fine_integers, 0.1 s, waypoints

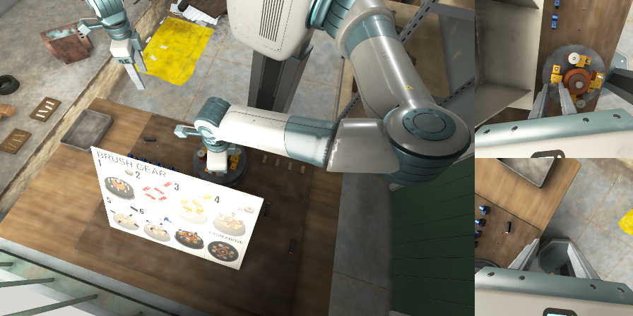R 435 -272 153, 0 0 -100, -76 -65 0, 72. L 532 150 111, 0 0 -100, -80 -59 0, 23. Base. Camera 729 333 746, -37 -23 -90, -58 81 3
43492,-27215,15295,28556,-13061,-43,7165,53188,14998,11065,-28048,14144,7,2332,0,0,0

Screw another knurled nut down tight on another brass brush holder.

43519,-27207,15297,28562,-13061,-22,7165,53183,15014,11196,-27113,15868,23,17,32,11,2
